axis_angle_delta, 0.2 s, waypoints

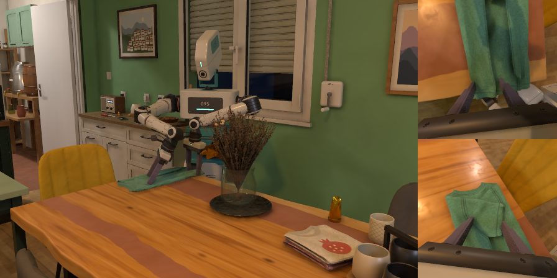R 549 -170 785, 11 -49 -87, -90 -41 12, 81. L 356 -7 779, -4 -7 -100, -53 -85 8, 68. Base. Camera 2194 561 1342, -95 -25 -20, -25 97 0

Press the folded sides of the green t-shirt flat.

right position: -0.4 -0.3 -0.3; gripper: 8.7
left position: -0.2 -0.3 -0.2; rotation: 1.00 -0.04 0.00 0.5; gripper: 7.3
base: 0.0 0.0 0.0
